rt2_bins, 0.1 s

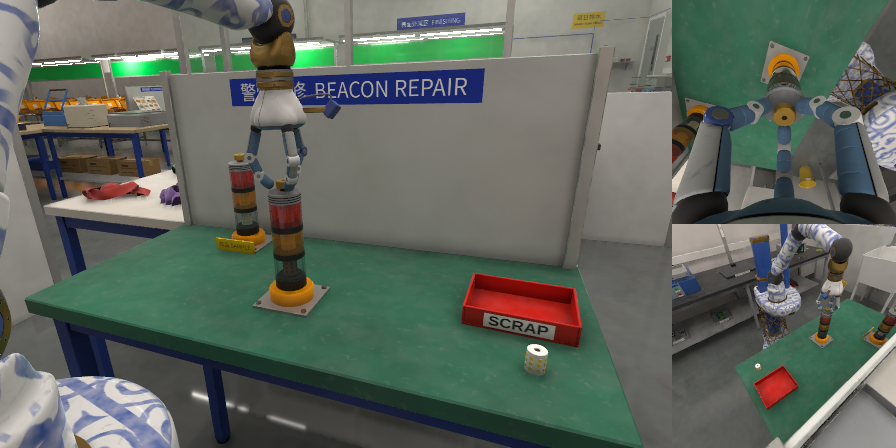R 551 70 231, 0 -1 -100, -100 1 0, 32, tips 0 -24 147, 21 12 146, -21 12 146. Base. Camera 18 -374 389, 80 51 -33, 53 -85 -3

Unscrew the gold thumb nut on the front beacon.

0 128 128 128 128 128 128 198 128 128 128 128 128 128 128 128 128 128 128 128
